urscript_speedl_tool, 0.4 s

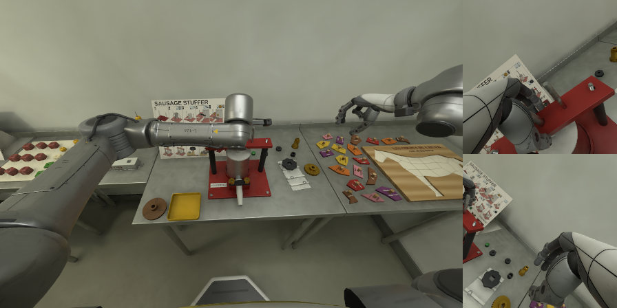R 398 324 445, -5 99 16, -31 -17 94, 37, tips 14 24 134, 26 78 136, 6 77 135, -11 43 71. L 31 429 479, 0 100 -1, 5 -1 -100, 42, tips 14 -20 134, 25 -78 136, 6 -79 136, -12 -79 132. Base. Head -3 46. Camera 637, 0 72 69, 100 0 0

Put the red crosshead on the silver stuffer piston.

speedl(in_tool([0.000, 0.000, 0.000, 0.00, 0.00, 0.00]), a=5) # right
rq_move(149) # right
set_thumb([-0.004, -0.021, 0.004]) # right
set_index([-0.005, 0.026, 0.004]) # right
set_middle([-0.001, -0.028, -0.020]) # right
set_ring([0.000, 0.000, 0.000]) # right
speedl(in_tool([0.000, 0.000, 0.005, 0.00, 0.00, 0.00]), a=5) # left
rq_move(189) # left
set_thumb([-0.002, 0.000, 0.000]) # left
set_index([0.000, 0.000, 0.000]) # left
set_middle([0.000, 0.000, 0.000]) # left
set_ring([0.000, 0.000, 0.000]) # left
set_base([0.000, 0.000, 0.000])
set_head([0.00, 0.00])
